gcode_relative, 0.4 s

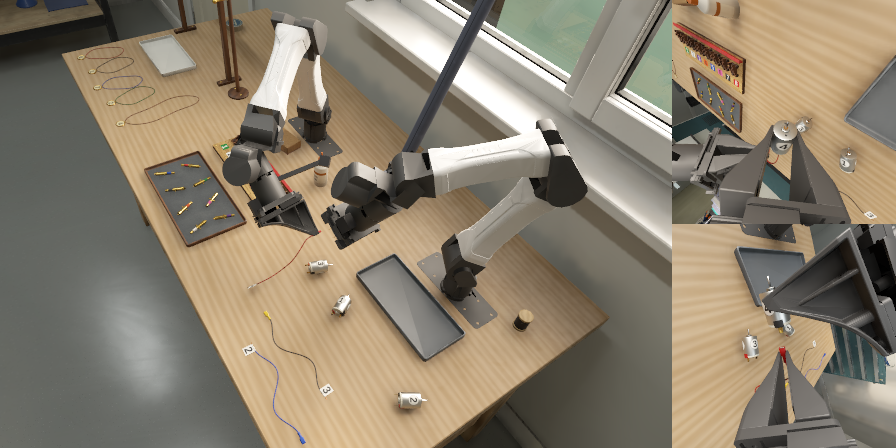R 300 83 119, -10 78 -61, 13 62 77, 6. L 233 106 120, 26 -48 -83, -6 86 -51, 27. Camera 657 628 890, -40 -52 -75, -84 54 6

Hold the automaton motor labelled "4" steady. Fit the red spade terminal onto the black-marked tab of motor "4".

T1 G91 G1 X-9.3 Y5.3 Z0.9 A0.3 B0.6 C1.2 S0.0
T2 G91 G1 X0.4 Y-0.1 Z0.1 A0.0 B0.2 C0.4 S16.9
